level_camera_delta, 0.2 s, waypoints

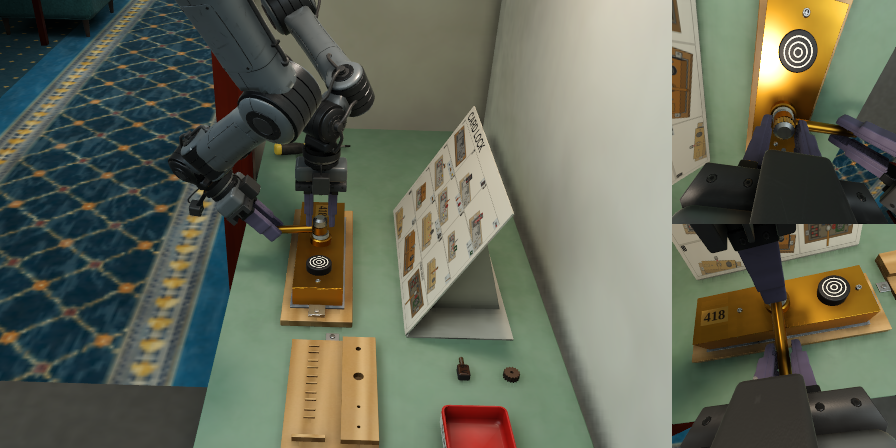R -106 764 1159, 71 71 -2, -3 0 -100, 21. L -14 736 1157, 0 100 0, -100 0 0, 33. Base. Camera 849, 1 54 84, 100 -2 0

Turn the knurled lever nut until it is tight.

R500500500500500500500 L500500499500449499500 B500500500
